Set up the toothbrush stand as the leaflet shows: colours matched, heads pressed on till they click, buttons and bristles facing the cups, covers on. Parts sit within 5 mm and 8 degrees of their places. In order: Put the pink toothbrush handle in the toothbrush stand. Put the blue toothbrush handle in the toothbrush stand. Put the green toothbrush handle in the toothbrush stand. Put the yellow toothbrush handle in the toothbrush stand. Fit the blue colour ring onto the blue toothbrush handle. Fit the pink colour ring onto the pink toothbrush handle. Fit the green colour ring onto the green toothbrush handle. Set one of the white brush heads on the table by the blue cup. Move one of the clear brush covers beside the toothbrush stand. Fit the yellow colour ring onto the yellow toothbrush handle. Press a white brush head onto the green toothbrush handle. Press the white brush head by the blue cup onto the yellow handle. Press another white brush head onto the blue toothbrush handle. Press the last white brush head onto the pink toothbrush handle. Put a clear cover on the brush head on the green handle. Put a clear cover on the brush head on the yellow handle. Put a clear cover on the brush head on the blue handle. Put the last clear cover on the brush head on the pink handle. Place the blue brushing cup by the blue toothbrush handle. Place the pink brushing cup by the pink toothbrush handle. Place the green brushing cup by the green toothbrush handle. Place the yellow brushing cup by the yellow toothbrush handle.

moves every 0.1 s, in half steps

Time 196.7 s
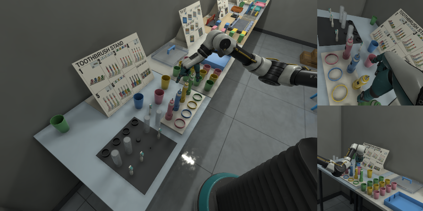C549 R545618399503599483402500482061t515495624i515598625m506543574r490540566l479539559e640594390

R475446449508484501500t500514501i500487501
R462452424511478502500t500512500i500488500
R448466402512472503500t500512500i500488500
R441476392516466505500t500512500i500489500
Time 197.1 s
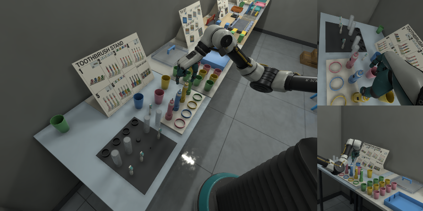C549 R537610386503600491405500468037t515511625i515582625m506543574r490540566l479539559e628598382

R440488388516464505500t500511500i500488500
R442492387518464507500t500509500i500488500
R443496385516462508500t500509500i500494500
R444498387515462511500t500504500i500495500
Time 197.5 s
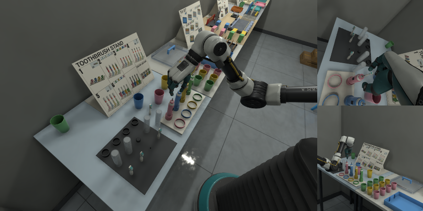C549 R526610365500600502416501446020t515522625i515571626m506543574r490540566l479539559e610603362

R444504390515462511500t500502499i500494499m500500499r500500499
R445512391514464512500t500503500i500497500m500500501r501500500
R448526399513466511500t500504499i500497499m499500500
R457542410510470510500t500502500i500501500m500500501
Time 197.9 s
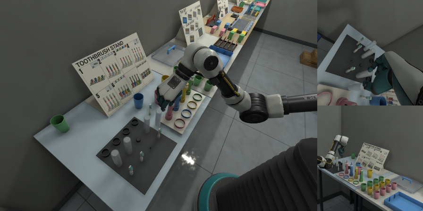C549 R515613346491599509431501428014t515526624i515566625m506543574r491540566l479539559e600604343

R468562432508472511500r499500500
R479576451507476510500
R489576471506482508500
R497560485504490505500
